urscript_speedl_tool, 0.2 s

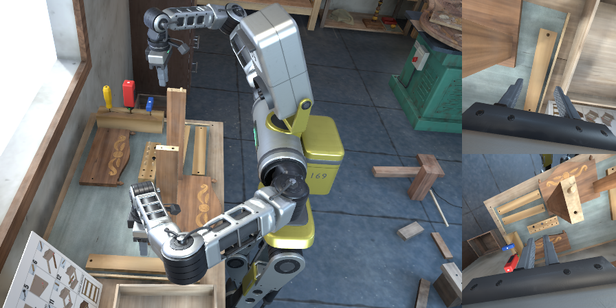R -142 751 1173, 9 100 2, -13 3 -99, 17. L -140 1022 724, 0 100 1, 0 1 -100, 62. Base. Camera 1166, 7 67 74, 99 -11 0

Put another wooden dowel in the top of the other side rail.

speedl(in_tool([-0.101, -0.058, 0.243, 0.06, 0.11, -0.53]), a=5) # right
rq_move(215) # right
speedl(in_tool([0.000, 0.000, 0.000, 0.00, 0.00, 0.00]), a=5) # left
rq_move(110) # left
set_base([0.000, 0.000, 0.00])
